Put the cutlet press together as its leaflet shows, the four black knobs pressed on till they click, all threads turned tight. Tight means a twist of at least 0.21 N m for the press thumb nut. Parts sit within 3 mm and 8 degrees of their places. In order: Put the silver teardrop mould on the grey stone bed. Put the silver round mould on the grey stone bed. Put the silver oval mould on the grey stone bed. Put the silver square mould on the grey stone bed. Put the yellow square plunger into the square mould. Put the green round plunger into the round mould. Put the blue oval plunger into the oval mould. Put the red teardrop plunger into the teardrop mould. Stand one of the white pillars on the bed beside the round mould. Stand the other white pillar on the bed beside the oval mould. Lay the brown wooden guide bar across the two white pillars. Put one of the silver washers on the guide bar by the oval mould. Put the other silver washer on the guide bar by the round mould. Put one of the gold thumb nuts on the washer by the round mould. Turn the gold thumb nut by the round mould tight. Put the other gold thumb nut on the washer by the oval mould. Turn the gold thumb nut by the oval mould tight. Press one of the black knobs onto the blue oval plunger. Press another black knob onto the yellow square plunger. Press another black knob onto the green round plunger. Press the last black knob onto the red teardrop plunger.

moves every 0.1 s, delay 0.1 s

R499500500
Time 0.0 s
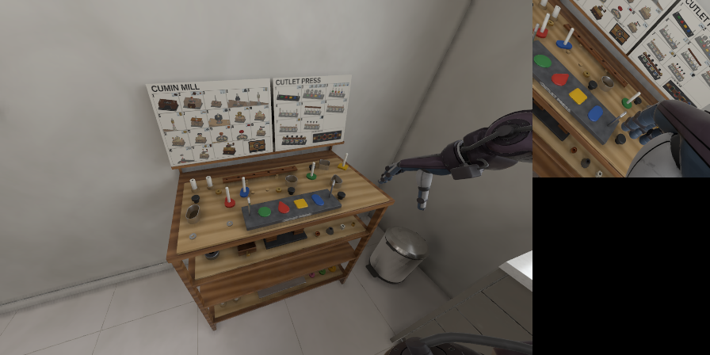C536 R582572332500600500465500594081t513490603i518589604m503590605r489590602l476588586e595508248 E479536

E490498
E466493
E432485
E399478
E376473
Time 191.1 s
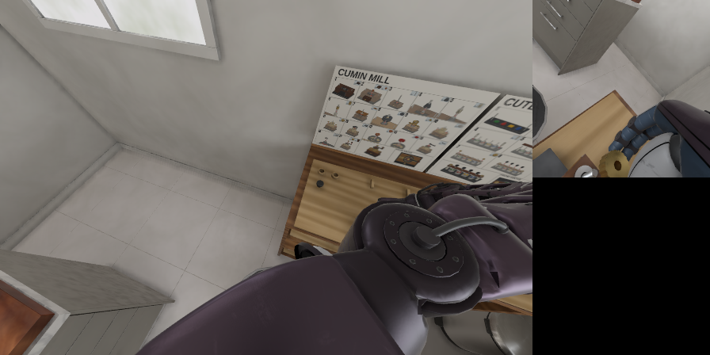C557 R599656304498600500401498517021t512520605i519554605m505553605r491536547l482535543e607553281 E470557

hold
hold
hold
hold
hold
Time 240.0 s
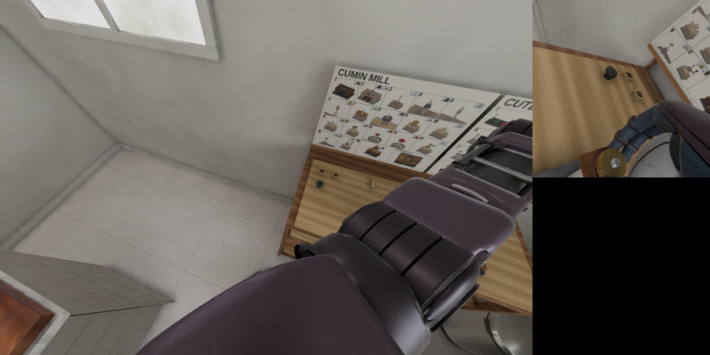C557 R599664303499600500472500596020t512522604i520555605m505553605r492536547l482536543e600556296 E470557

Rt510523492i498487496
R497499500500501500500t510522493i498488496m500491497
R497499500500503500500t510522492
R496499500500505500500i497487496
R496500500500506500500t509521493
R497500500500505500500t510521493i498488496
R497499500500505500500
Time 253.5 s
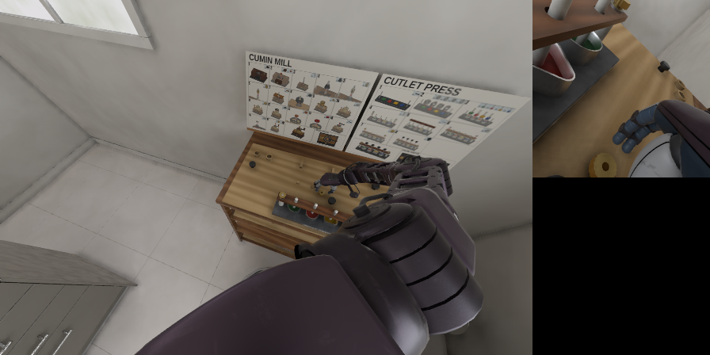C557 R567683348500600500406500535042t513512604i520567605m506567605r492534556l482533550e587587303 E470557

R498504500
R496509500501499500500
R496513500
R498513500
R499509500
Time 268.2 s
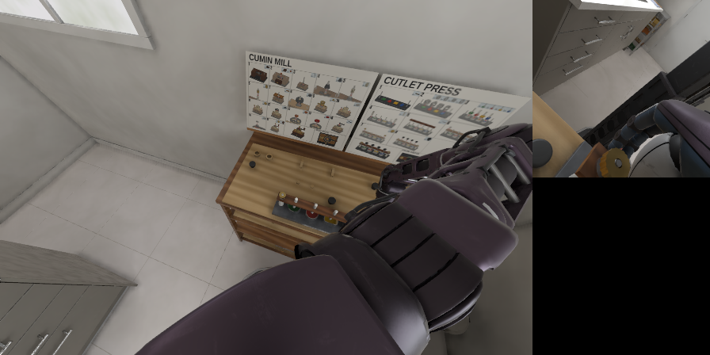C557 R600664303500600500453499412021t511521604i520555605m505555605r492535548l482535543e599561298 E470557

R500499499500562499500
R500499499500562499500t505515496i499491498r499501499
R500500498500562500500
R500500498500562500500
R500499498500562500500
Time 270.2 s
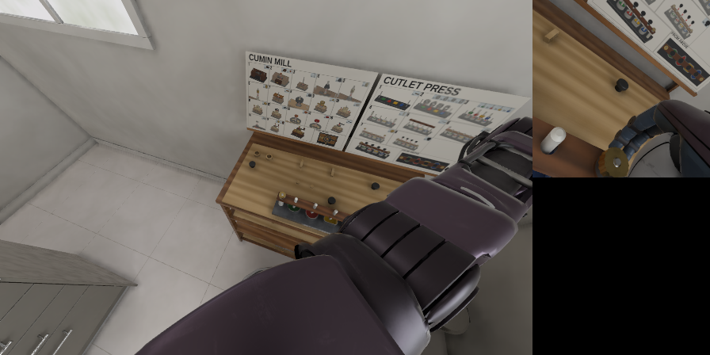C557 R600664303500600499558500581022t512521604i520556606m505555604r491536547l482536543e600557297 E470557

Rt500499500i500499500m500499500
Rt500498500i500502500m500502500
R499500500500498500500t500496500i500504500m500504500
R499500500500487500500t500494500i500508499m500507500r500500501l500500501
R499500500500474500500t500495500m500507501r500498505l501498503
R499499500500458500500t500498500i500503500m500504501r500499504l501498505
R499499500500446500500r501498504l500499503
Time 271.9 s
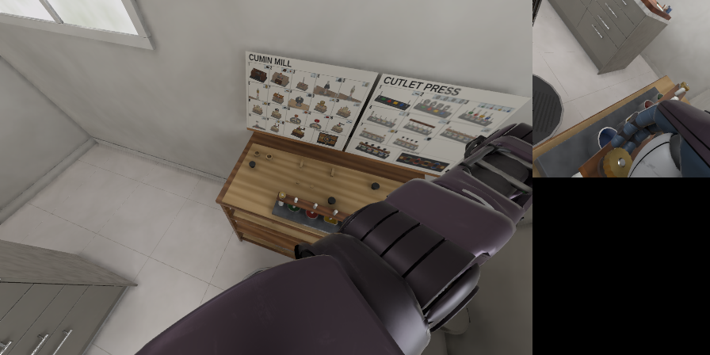C557 R600664303500600500400500492034t512516604i520563606m505563605r492534556l482532550e600559296 E470557

R498499501500438500500
R499499501499440500500
R498500501499439500500
R498499501500438500500
R497499501500439500500
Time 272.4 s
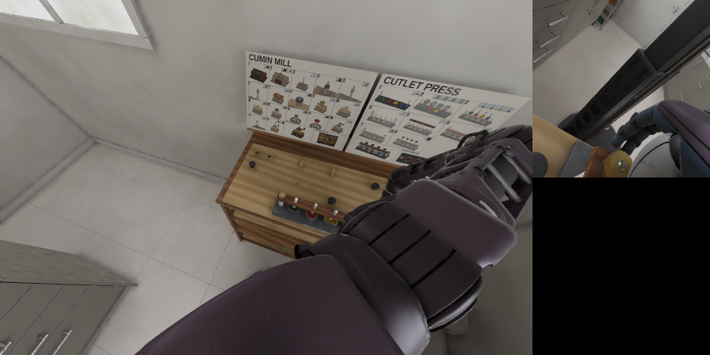C557 R601664303500600500456500410034t512516604i520563606m505563605r492534556l482532550e599561298 E470557

R497499500500439500500
R497500501500439499500
R498499500500438500500
R498499501500439500500
R498499500500439500500
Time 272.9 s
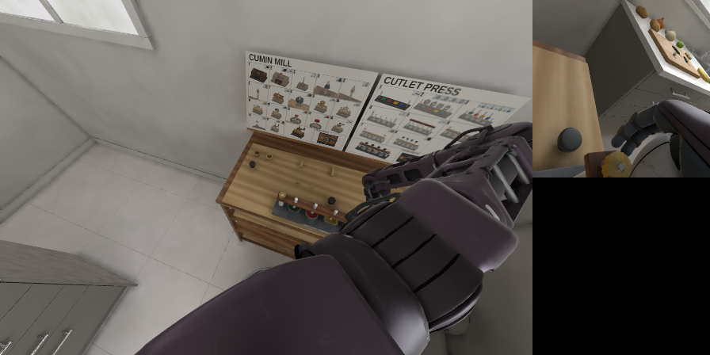C557 R601664303500600499564500423034t512516604i520563606m505563605r492534556l482532550e599560299 E470557

R497500500500439500500
R498500500500440500500
R498500500500449500500
R498499499501461500500
R498499499501478500500
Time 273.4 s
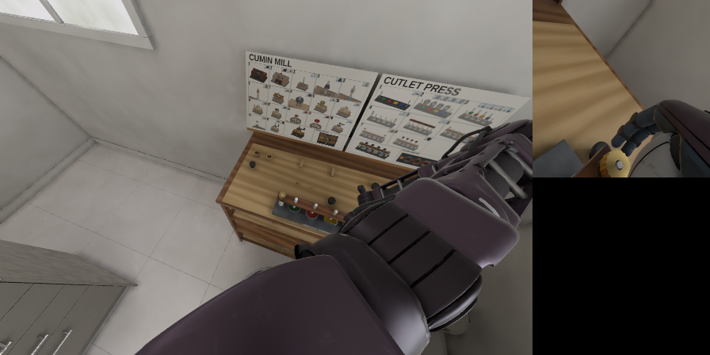C557 R601664303500600499600500496034t512516604i520563606m505563605r492534556l482532550e599559298 E470557

R498500500500491500500
hold
R499500500
hold
Rt500505500i500494500m500495500
hold
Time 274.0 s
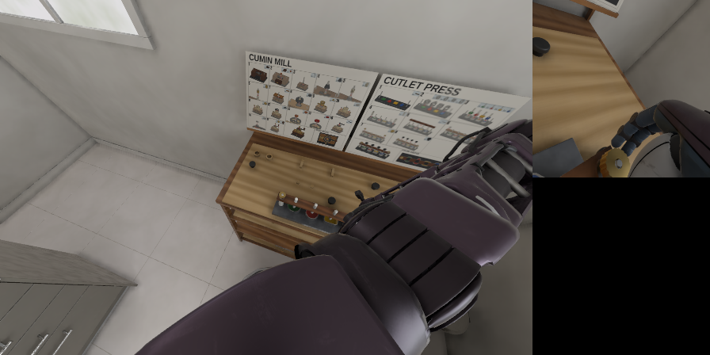C557 R600664303500600499600500510034t512516604i520563606m505563605r492534556l482532550e600558298 E470557

Rt500505500i500494500m500495500
Rt500499500i500494500m500495500
Rt500501500i500499500m500499500
Rt501507499i500497499m500498499r500500499l500501499
Rt501513497i499495498m500497498r500500497l501500498
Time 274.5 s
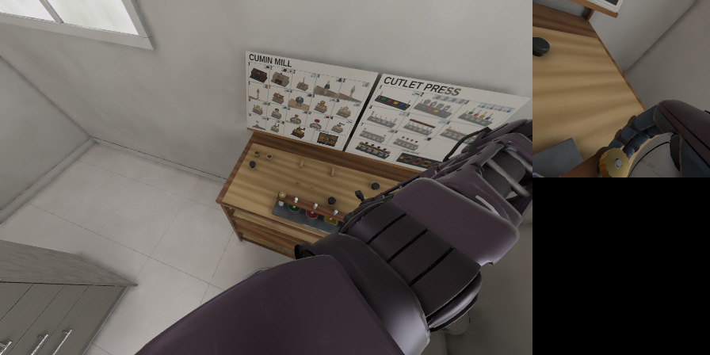C557 R600664303500600499600500510024t512519605i520556606m505556605r492534555l482533550e600558298 E470557

Rt501512497
Rt501512497i499494498m500496499l501500498
Ri499493498r500500498l501500498
R499499500500506500500r500500498
R499499500500518500500t501512497r500500498l500500498
R500499500501534499500m500496499r500500498l500500498
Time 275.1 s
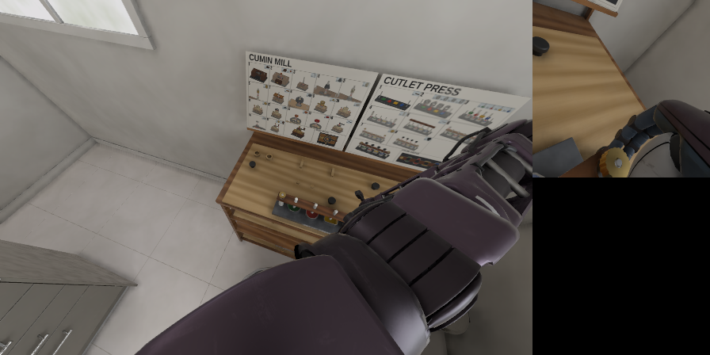C557 R600664303500600499600500507022t512521604i520556605m505555605r492534552l483533547e600559298 E470557

R500499500500549499500t503512497r500500498
R500499500500558500500t503514496r500500498l500501498
R500499500500561500500t504516496i499493498m500495498r500501498
R500499500500562500500
R500499500500562500500t505516496l500501499
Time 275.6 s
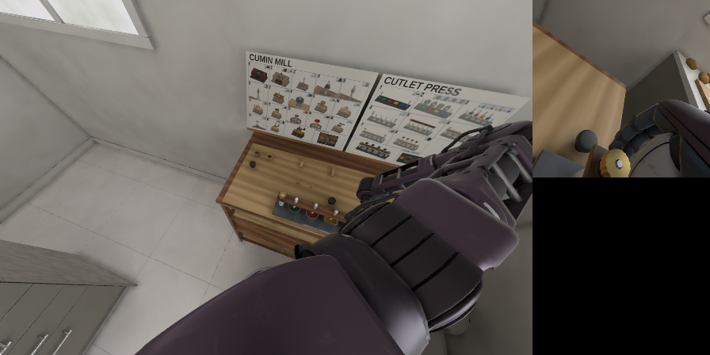C557 R600664303500600500569500427021t510521604i519555605m505554605r492534549l482534544e599560299 E470557

R500499500500562500500r500501499
R500499500500562500500
R500499500500562500500
R500499499500562499500
R500499499500562499500t506515496r499501499l500501500
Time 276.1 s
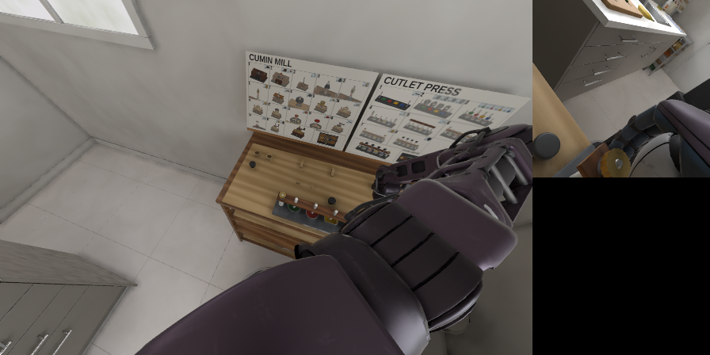C557 R600664303500600499472499404021t511521604i519555605m505555605r492535548l482534543e599561298 E470557

R501499499500562500500
R501499499500562500500
R501499499500562500500
R501499498500562499500
R500499498500562499500
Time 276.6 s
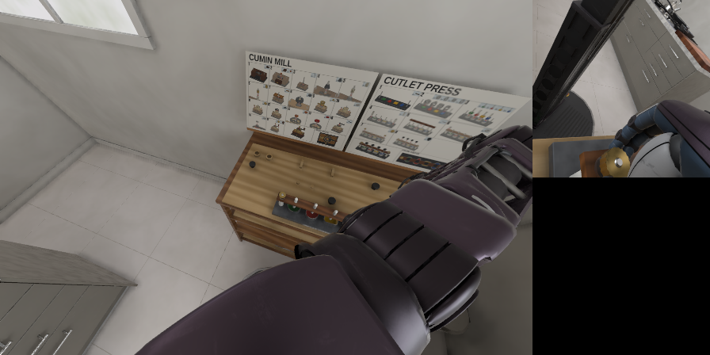C557 R600664304499600499403499475021t513522604i520556605m505555605r491536547l482535543e600560296 E470557

R500499498500562499500
R500499498500562499500
R500499498500562499500
R499499498500561500500
R499499498500561500500
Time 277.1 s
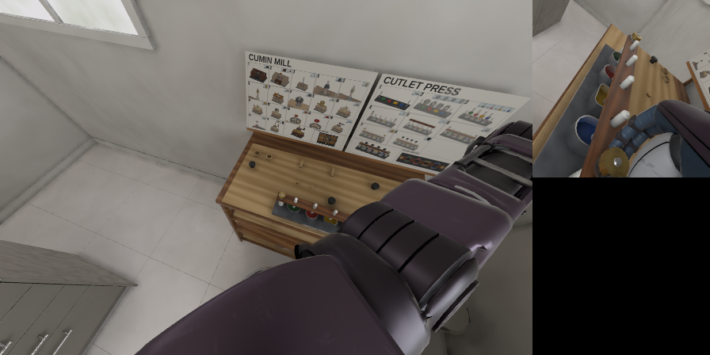C557 R600664304500600500430500571021t514522604i520556605m506555605r491536547l482535543e600557296 E470557

R499499498500562500500t502515496
R499499498500562499500
R498499499500562499500
R498499499500556499500
R498499499500546500500
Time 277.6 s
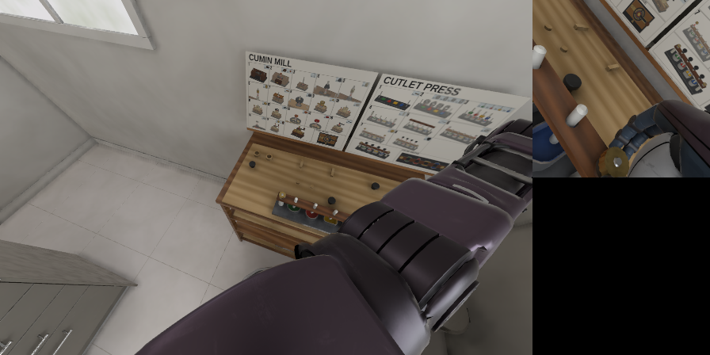C557 R600664304500600500525500597021t513522604i520556605m506554605r491536547l482535543e600557296 E470557

R498499499499531500500
hold
R498498499500504500500t502512497i500493498m499495498
Rt501510498i500494499m499496498
hold
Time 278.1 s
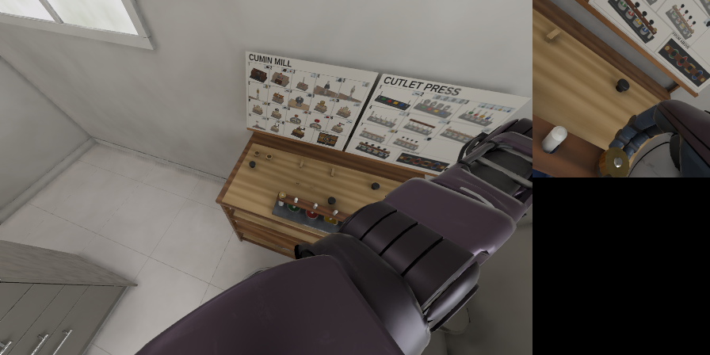C557 R600664303500600500558500581021t513522604i520556605m505555605r491536547l482535543e600557297 E470557

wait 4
R498498500
hold
Rt501511497i498492498m500495498
hold
Rt501508498i499494499m500496499
Rt501503500i500498500m500499500
R499499500t500499500i501501500m500501500
Rt500497500i500503500m500503500
R499500500500498500500t500495500i500505500m500505500
R498500500500488500500t500495500i500506499m500506500r500500503l500498502
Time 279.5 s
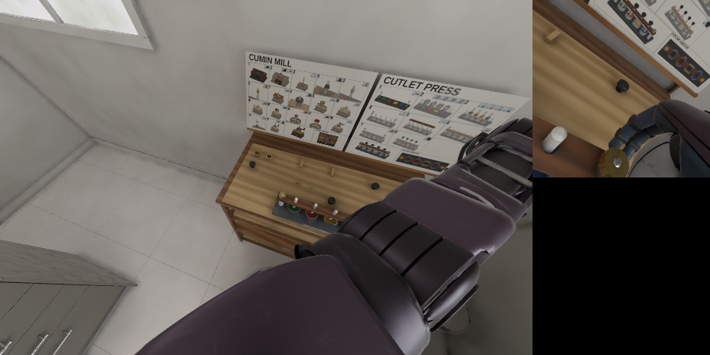C557 R600664303500600500557500582027t512519605i520559606m505558605r491536547l482535543e600557297 E470557

R499500500500474499500t500497500i500504499r500499503l500499502
R499499500500458499500r500498506l500499504
R499499500500447500500m501501500l500499502
R499499499499440500500i500499500r500500503l501498503
R499500499499439500500r500500502l501499503
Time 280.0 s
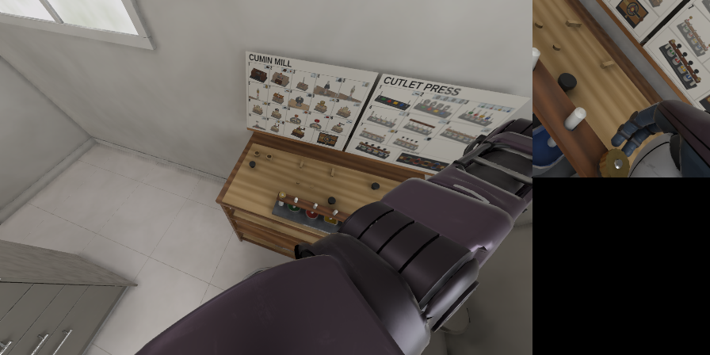C557 R600664304500600500491500600034t512516605i520563605m505562605r491534553l482533547e600556296 E470557

R499500499500438500500l501500503
R499500499500439500500r500500502l500500502
R499499499500439500500
R499499500499439500500
R499499500499439500500
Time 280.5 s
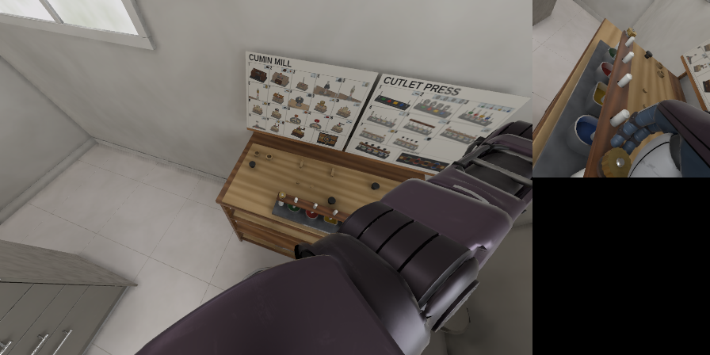C557 R600664303500600500409500542034t512516605i520562605m506562605r491534555l482533550e600558296 E470557

R499499500499439500500
R498499501500438500500
R499499501500438500500
R499500501500439500500
R498500501499440500500
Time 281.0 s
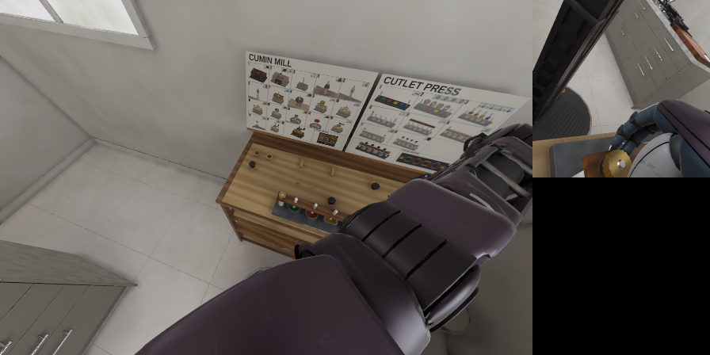C557 R600664303500600500418500443034t512516605i520562605m506562605r491534555l482532550e600560297 E470557

R497499501499439500500
R498499501500438500500
R498499501500438500500
R497499501500438500500
R497499501500439499500
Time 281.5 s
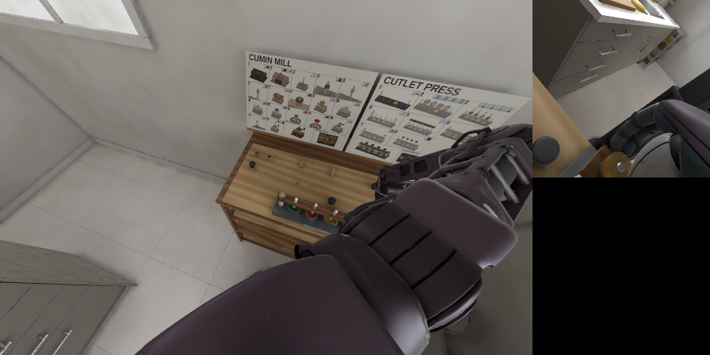C557 R601664303500600500507500400034t512516605i520562605m506562605r491534555l482532550e599561298 E470557

R497499500500439500500
R498500500500438500500
R498500500500438500500
R498500500500439500500
R498499500500441500500
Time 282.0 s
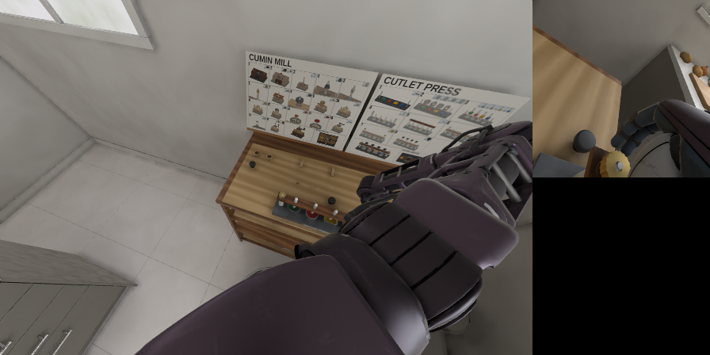C557 R601664303500600499589500455034t512516605i520562605m506562605r491534555l482532550e599559298 E470557

R497499500500449500500
R497499499501461500500
R498500499500478500500
R499500500500491500500
hold
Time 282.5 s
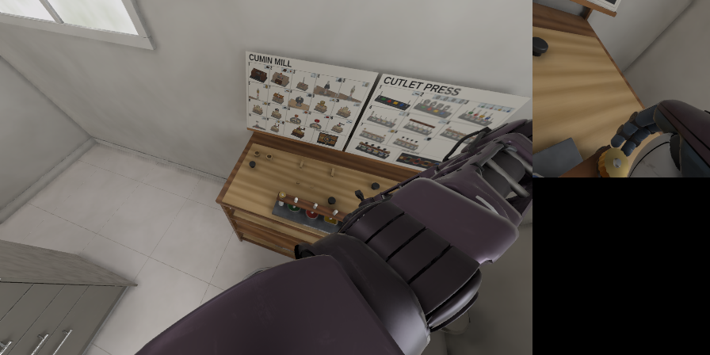C557 R600664303500600499599500510034t512516605i520562605m506562605r491534555l482532550e600559298 E470557

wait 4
R499500500
hold
hold
Rt500505500i500496500m500496500
hold
Rt500505500i500495500m500496500
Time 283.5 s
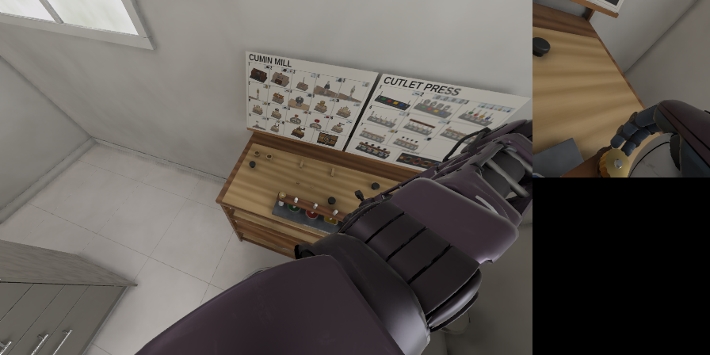C557 R600664303500600500600500510030t512518605i520561605m506561605r491534555l482532550e600559298 E470557

Rt500502500i500495500m500496500
Rt500499500m500496500
R500500500t500499500i500496500m500496500
Rt501505499i499499500m500499500
Rt501512497i499497499m500498499r500500498l501501499
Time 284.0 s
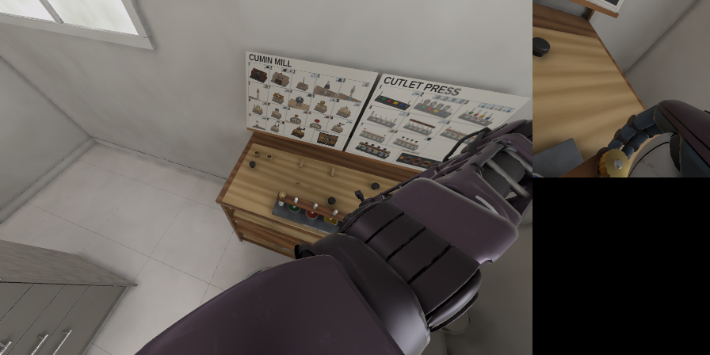C557 R600664303500600500600500510024t512518605i520555605m506555605r491534555l482532550e599559298 E470557

Rt502518495i499496498m499496498l501500498
Ri499494498r500500498
Rt501516496i499493498m500495498r500500498l501500498
Rm500495498r500500498l501500498
R500499500500507500500r500500498
R500499500500519500500r500500498l500500498
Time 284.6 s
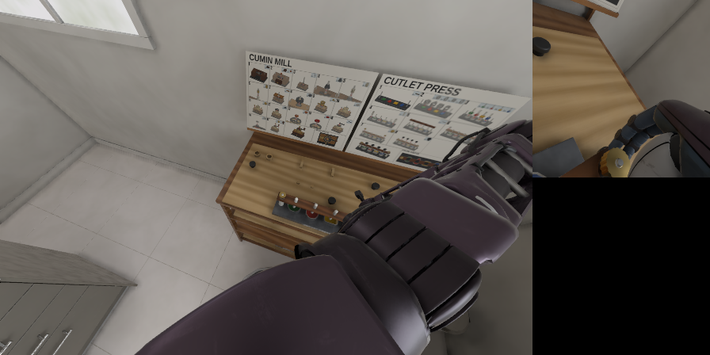C557 R600664303500600499600500510021t513521604i520555605m505555604r491534552l483533547e600559298 E470557

R500499500500534499500r500500498l500500498
R500499499500548499500
R500499499500558499500r500500498l500501498
R500499499500562500500
R500499499500562500500
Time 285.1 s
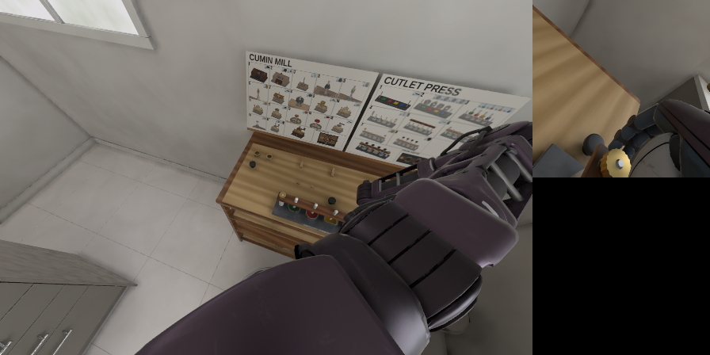C557 R601664303500600500588500452021t511521604i520554605m505555604r492534550l482533545e599560298 E470557

R500499499500562500500t504516496r500501498l500501499
R500499499500562500500
R500499499500562500500
R500499499500562500500
R500499499500562500500t506515496r500501499
